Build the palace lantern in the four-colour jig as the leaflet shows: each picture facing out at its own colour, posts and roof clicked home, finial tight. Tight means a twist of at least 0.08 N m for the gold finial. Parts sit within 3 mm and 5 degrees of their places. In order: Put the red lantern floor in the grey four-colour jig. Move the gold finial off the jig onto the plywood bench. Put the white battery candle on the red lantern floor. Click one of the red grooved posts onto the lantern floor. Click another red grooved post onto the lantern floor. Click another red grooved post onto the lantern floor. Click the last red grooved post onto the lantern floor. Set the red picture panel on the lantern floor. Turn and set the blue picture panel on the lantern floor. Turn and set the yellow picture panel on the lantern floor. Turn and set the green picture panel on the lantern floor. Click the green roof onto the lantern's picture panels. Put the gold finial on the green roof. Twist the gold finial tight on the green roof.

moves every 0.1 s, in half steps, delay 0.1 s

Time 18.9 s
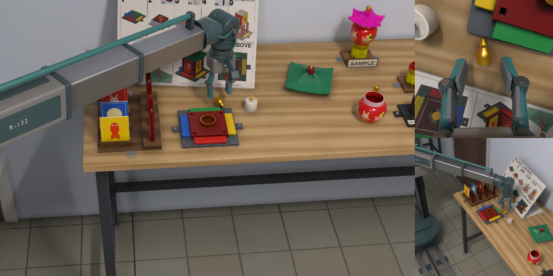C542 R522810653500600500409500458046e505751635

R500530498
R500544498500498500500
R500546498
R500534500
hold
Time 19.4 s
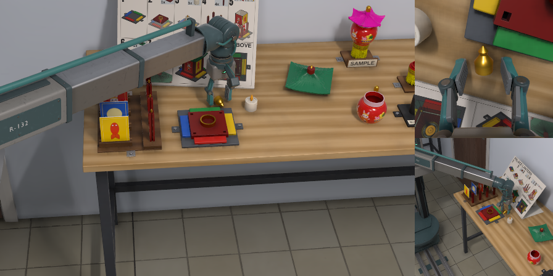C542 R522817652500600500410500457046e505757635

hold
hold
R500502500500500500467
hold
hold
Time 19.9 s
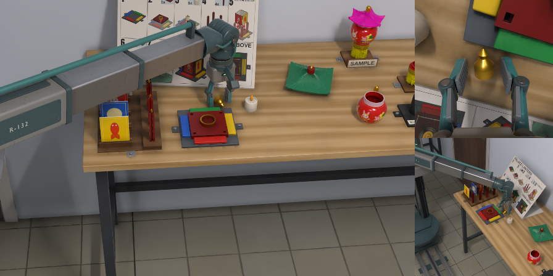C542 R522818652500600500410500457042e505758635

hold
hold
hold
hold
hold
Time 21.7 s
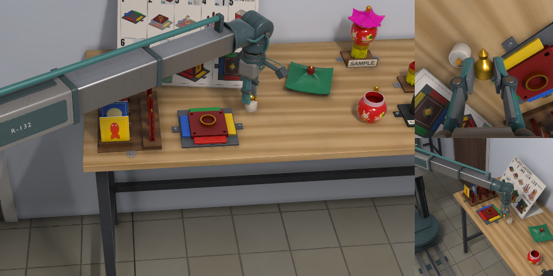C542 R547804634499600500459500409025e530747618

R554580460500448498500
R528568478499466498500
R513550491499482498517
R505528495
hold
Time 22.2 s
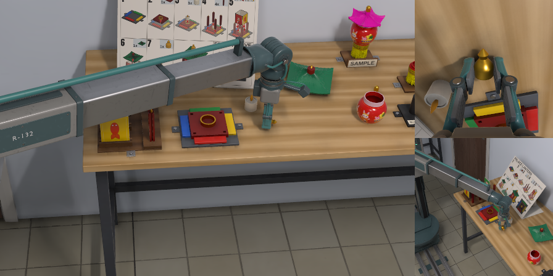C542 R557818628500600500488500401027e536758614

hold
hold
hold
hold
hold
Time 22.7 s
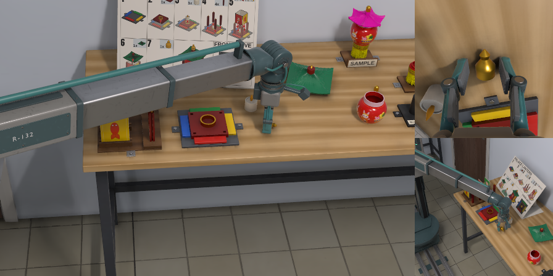C542 R557818627500600500488500401042e536758614

hold
hold
hold
hold
R500480502499498496500
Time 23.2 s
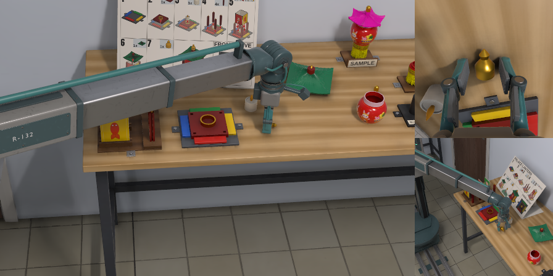C542 R557818627500600500488500401042e536758614

R499460504499494487500
R496440509498486475500
R493434513497480462516
R488436524499476454500
R484442531500474451500
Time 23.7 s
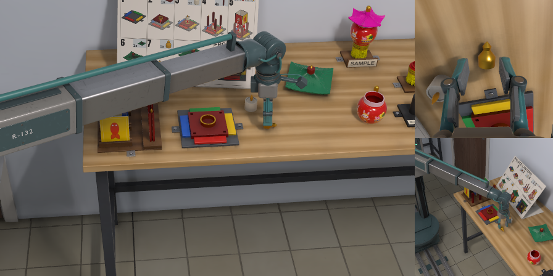C542 R556809629515599499496500400042e525750615

R479448540501474449500
R475454547503474449500
R473462551505474450500
R470468554507474450500
R469478556508474453500
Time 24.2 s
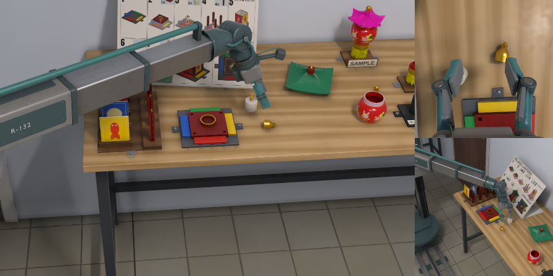C542 R551799638551586508516500401058e504748618

R469488556510476453500
R473508549510478459500
R478526536510482468500
R486536521507488479500
R493536511
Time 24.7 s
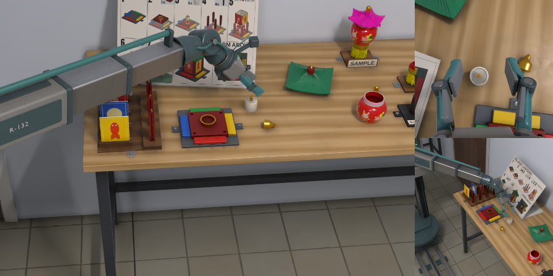C542 R546800647569570521529500404058e489758618

hold
R500512502
hold
hold
hold
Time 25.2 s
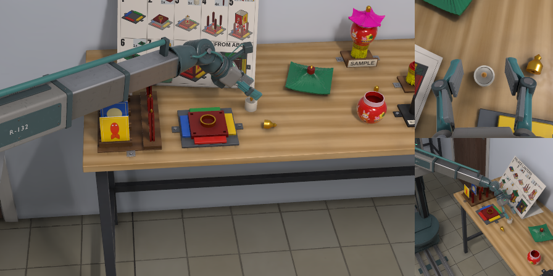C542 R546804648570567523531500405058e488761618

R500518500
R498536500
R498550500
R498552501
R500544502
R500534500
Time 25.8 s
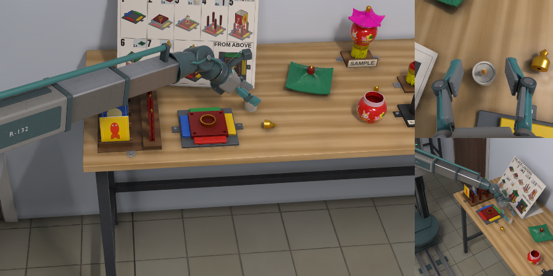C542 R545811648570567523531500405058e488769618

R500520500
hold
hold
R500502500500500500465
hold
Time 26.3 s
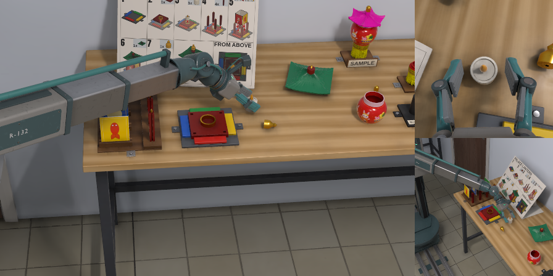C542 R545815648570567523531500405058e488771618

hold
hold
hold
hold
hold
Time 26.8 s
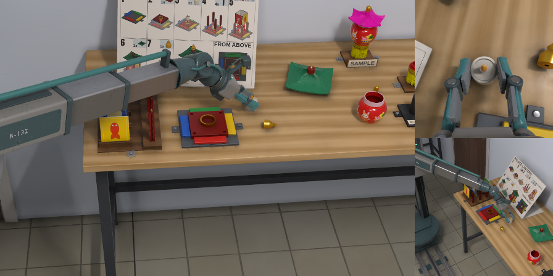C542 R545815648570567523531500405034e488771618

hold
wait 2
R493480494
R483458487500498500500
R457440468500496500500
R431436447500494500500
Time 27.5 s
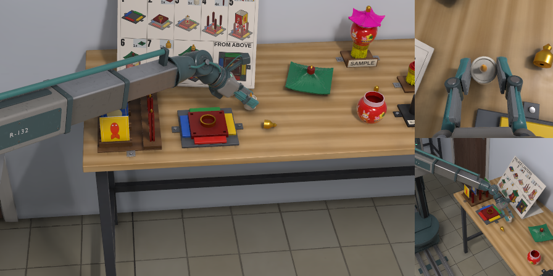C542 R543810646570567523531500405034e486766616

R411446430500494500500
R399456420500494500500
R395468419500494500500
R398478422500494500500
R412492432500494500500
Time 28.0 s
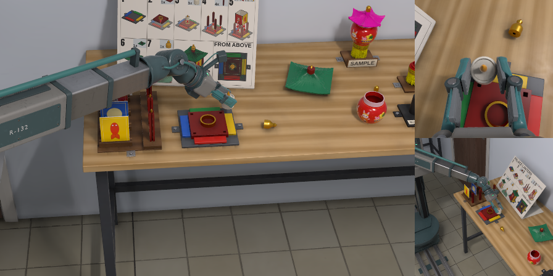C542 R523801631569567526536500407034e467758599

R431506447
R457516466
R477522484500498500500
R491518494
hold
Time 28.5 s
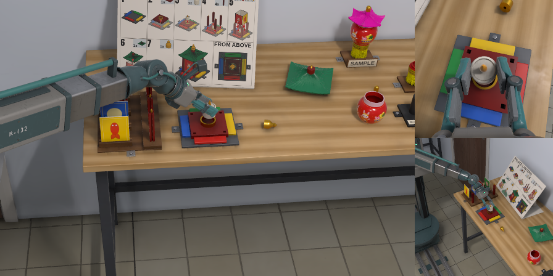C542 R514803624569567528538500407034e458760591

hold
hold
R500504500
R498508501
R498514501
R498520501
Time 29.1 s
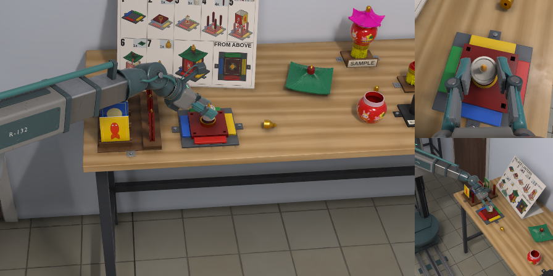C542 R514805624569567528538500407034e458761591

R500522500
R500522500
R500520500
R500516500500500500518
hold
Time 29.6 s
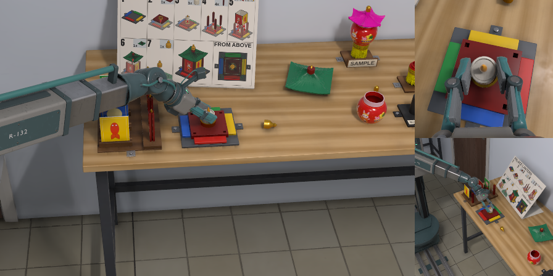C542 R514809624569567528538500407034e458765591

hold
hold
hold
hold
hold
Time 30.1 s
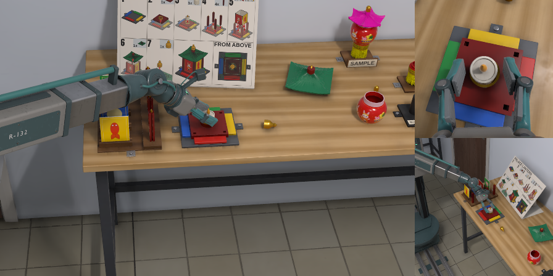C542 R514809624569567528538500407052e458765591

hold
R498478500
R493454496500502500482
R472428487500506502500
R450414477500510502500
R428412465499514504500
R414416457497514503500
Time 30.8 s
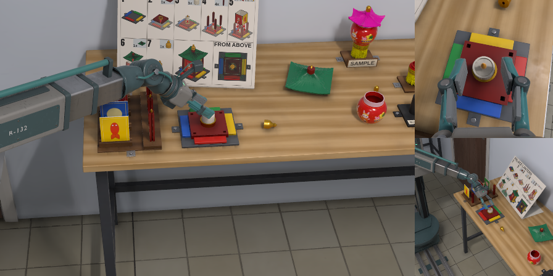C542 R509798622569568526535500406036e451753589

R405420453499516504500
R403420452499516504500
R401422452499516504500
R403430452499514504500
R408464456499514504500
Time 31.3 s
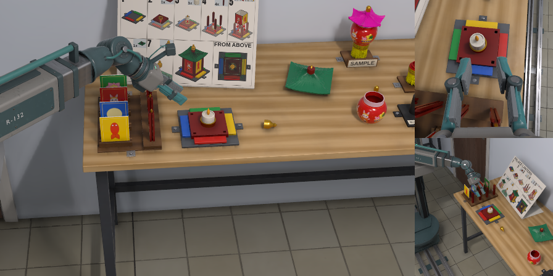C542 R489781612569570518524500403034e433739582

R421508461499516504500
R443560473499516504500
R467594483500514502500
R484602492500510502500
R493594496500508502500
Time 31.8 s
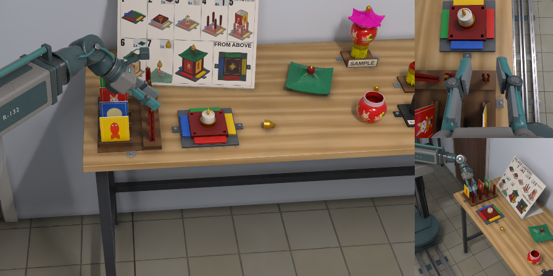C542 R477788606569571510514500401034e423746580

R496570499
R498548500
R500526500
hold
hold
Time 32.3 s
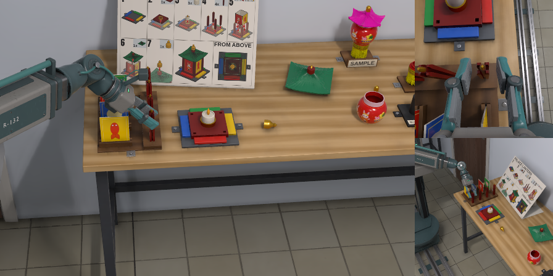C542 R476800606569572508511500401034e423754581

hold
hold
R500500500500500500466
hold
hold
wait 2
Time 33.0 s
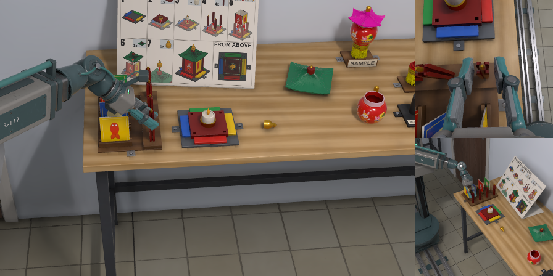C542 R476800606569572508511500401014e423754581

hold
hold
hold
R500488500
R500468500
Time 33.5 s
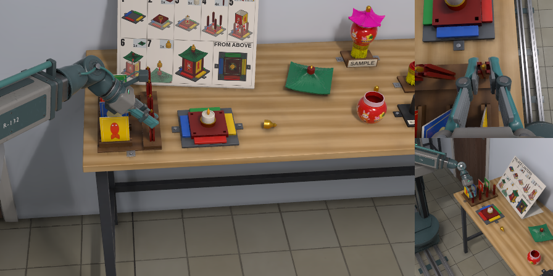C542 R476800606569572508511500401013e423754581

R510440502
R528414505
R557408511
R587420516
R612446521
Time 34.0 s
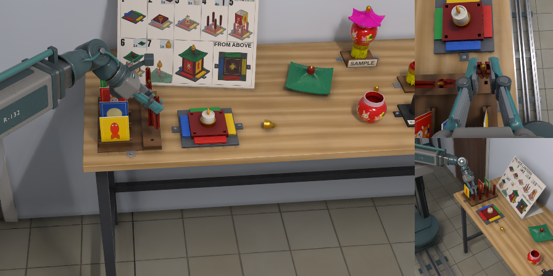C542 R483785607568572508511500401013e430742582

R628472523
R634494524
R636508525
R632520524500498500500
R626530522
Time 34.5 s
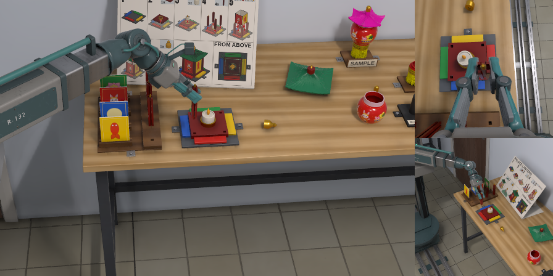C542 R510783612569572508512500401013e454740589

R609540520
R581548515
R551548509
R526540505
R510528501
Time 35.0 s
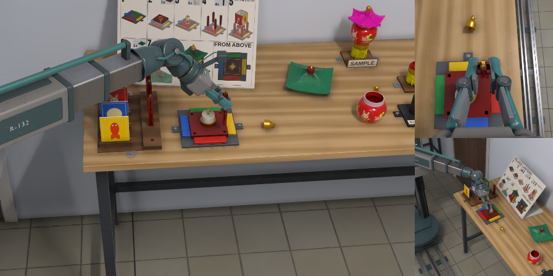C542 R526792615568572509512500401013e469748593

hold
hold
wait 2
R500504500
R498508500
R498512500
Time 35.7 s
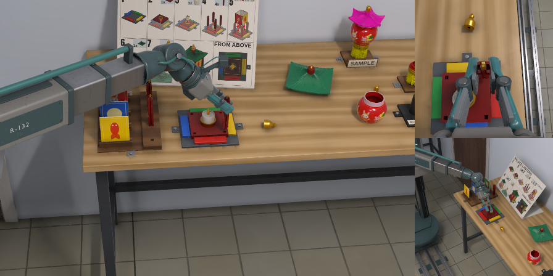C542 R526794615568572509512500401013e469750593

R500516500
R500520500
R500522498
R500522498
R500522500
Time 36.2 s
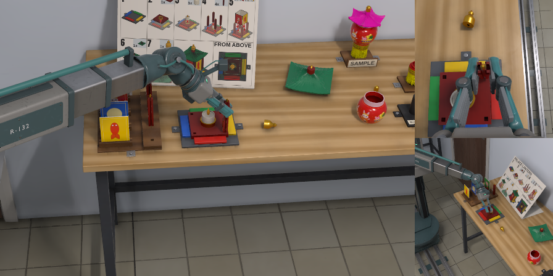C542 R526798615569572509512500401013e469753593

R500520500
R500520500
R500522500
R502518500
R502512500
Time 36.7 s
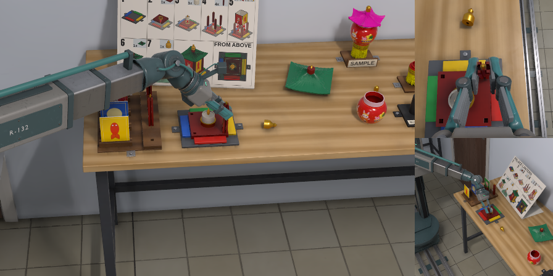C542 R526799615569571509513500401013e469755593

R502504500
R502496500
R500492498
R500490498
hold
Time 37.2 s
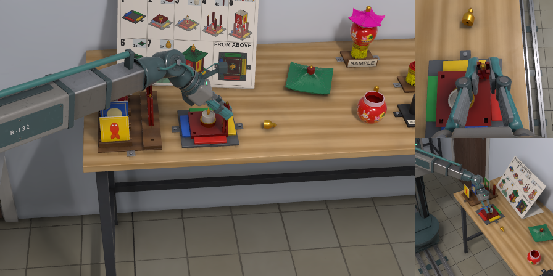C542 R526798615568572509512500401013e469753593

hold
R500498500
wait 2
R500504500
R500510500498500500519
hold
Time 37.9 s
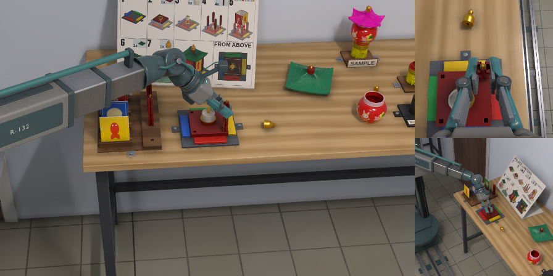C542 R526798615569572509512500401013e469753593

hold
hold
hold
hold
hold
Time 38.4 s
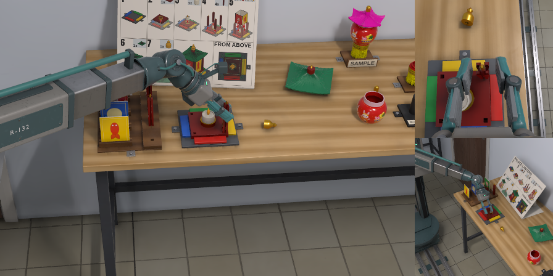C542 R526799615569572508512500401032e469754593

hold
R496476501
R489450501
R466422506
R438408507500500498503
R410406512500500498503
R393414516500500498503
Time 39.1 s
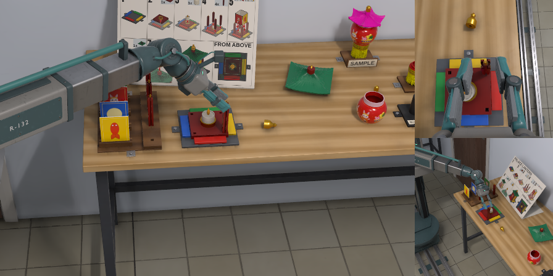C542 R520786616569572508512500401032e461742593

R382426517500500498503
R376436518
R369452518
R367474520
R374514517
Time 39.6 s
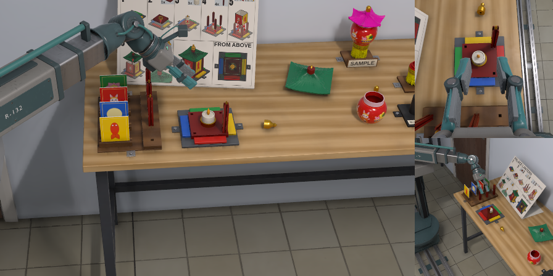C542 R495772619570571508512500401035e438732594

R388554517500502500500
R416592512
R442614508
R468616504500500500500
R483606502
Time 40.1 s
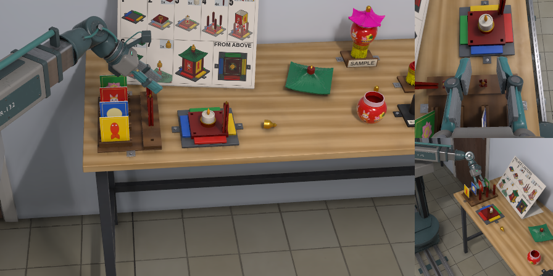C542 R476786622570571508511500401035e424746596

R492580500
R496556499
R498530500
hold
hold
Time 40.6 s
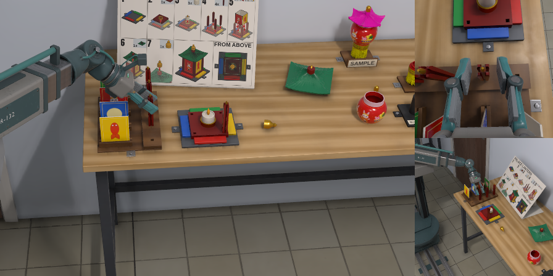C542 R475800622570571508512500401035e423755596

hold
hold
R500500500500500500465
hold
hold
hold
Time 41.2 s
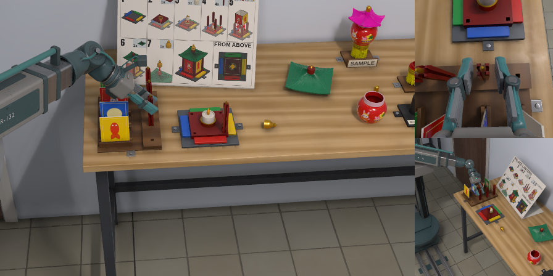C542 R474800622570571508512500401014e423755596

hold
hold
hold
hold
R502488500
R502466500
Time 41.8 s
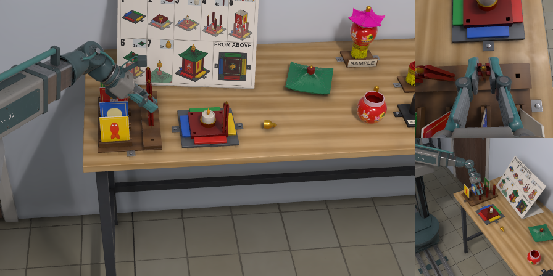C542 R474800622570571508512500401013e423755596

R512436503
R529408507
R558402517
R589414525
R613438533
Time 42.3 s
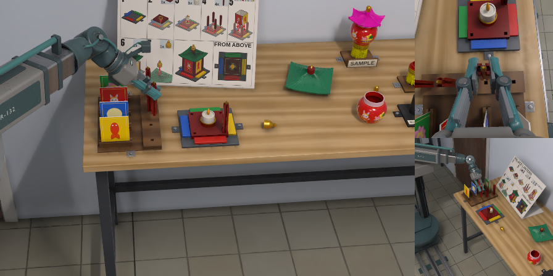C542 R480785623570571508512500401013e430742598

R629462535
R635482537
R637498537
R633516536
R627536535
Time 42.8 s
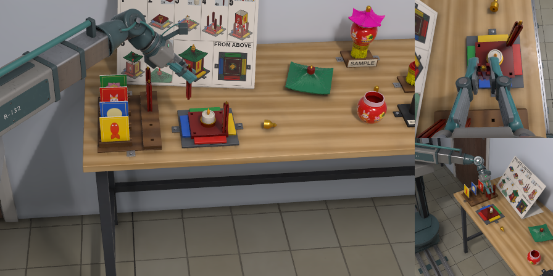C542 R506779631570571508512500401013e454739607

R606554529
R574564519
R543560511
R517550504
R506534501
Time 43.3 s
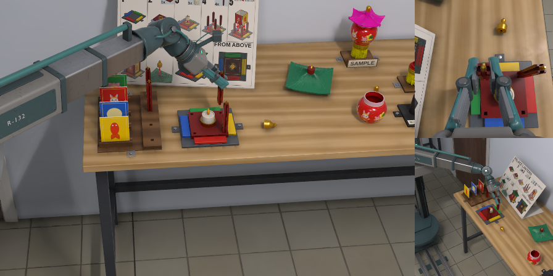C542 R524790636570571508512500401013e468748612

hold
hold
hold
hold
R500504500
R500506500
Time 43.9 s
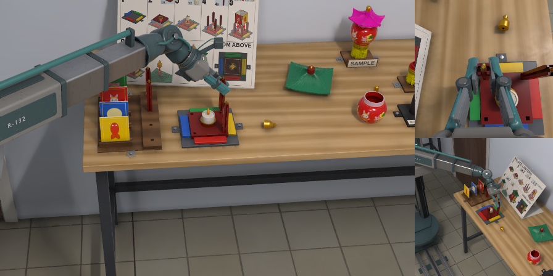C542 R524794636570571508512500401013e468751612

R500512500
R500516500
R500520500
R500522500
R500522500
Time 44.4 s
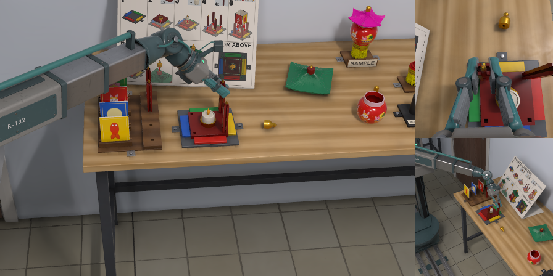C542 R524797636570571508512500401013e468753612

R500522500
R500520500500498500500
R500520500
R500522500
R502518500
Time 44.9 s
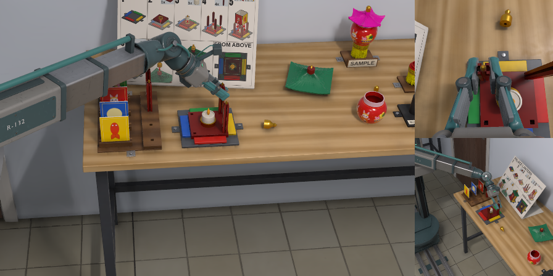C542 R524799636571570509513500401013e467755612

R502512500
R502504500
R502496500
R500492498
R500490498
hold
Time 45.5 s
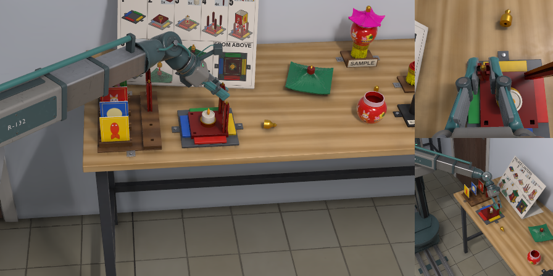C542 R524798636570571509512500401013e468754612

hold
hold
hold
R500504500
R500510500500500500519
hold
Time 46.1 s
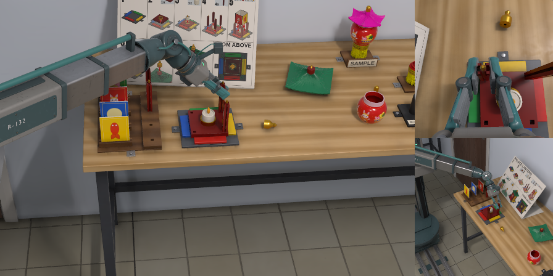C542 R524798636570571509512500401014e468754612

hold
hold
hold
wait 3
R498474500
R492448500
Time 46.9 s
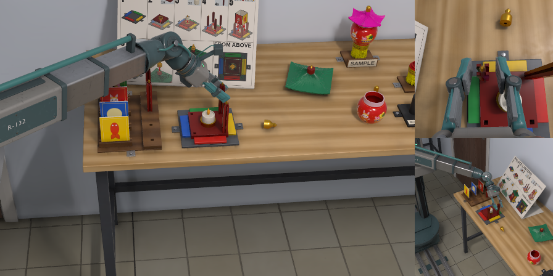C542 R524798636570571509512500401032e468754612

R471418501
R443404504500500500503
R410412506500500500503
R385432506500502500503
R369460505
